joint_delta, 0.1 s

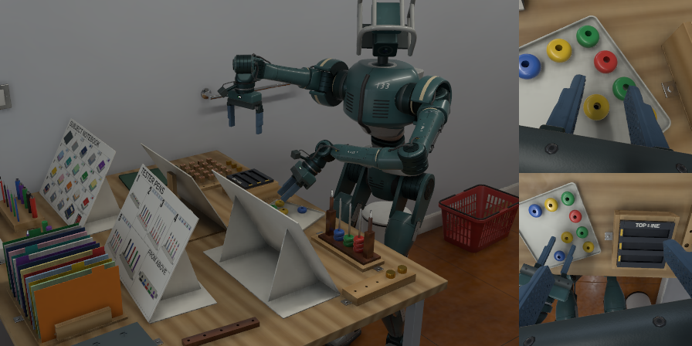R joints 106 32 -87 71 -80 106 -139, 544 -202 306, -1 0 -100, 0 -100 0, 110. L joints 71 18 -94 102 32 -57 -119, 491 -81 75, 55 -44 -71, -62 -79 0, 40. Torso joints 399. Base. Camera 2068 1184 994, -70 -61 -38, -65 76 -1

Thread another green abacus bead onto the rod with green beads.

L487445488431498538479500
